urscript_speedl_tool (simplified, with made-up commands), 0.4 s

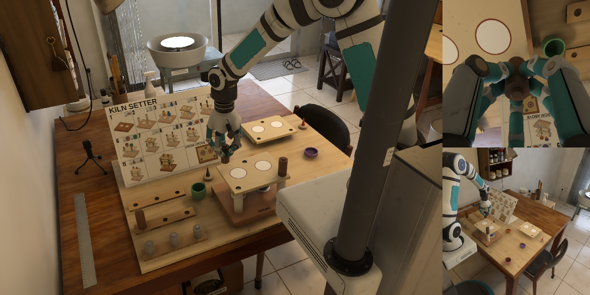R -10 648 920, -1 100 -1, -73 0 68, 22, tips 0 -19 146, 19 -6 146, 12 16 146, -11 15 146, -18 -5 145. Base. Camera 860, -2 57 82, 100 4 0

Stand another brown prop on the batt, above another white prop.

speedl(in_tool([-0.155, -0.050, -0.039, 0.00, 0.00, 0.00]), a=5)
rq_move(243)
set_thumb([0.000, 0.000, 0.000])
set_index([0.002, 0.000, 0.003])
set_middle([0.002, 0.002, 0.002])
set_ring([-0.002, 0.002, 0.000])
set_little([-0.002, 0.000, 0.002])
set_base([0.000, 0.000, 0.000])
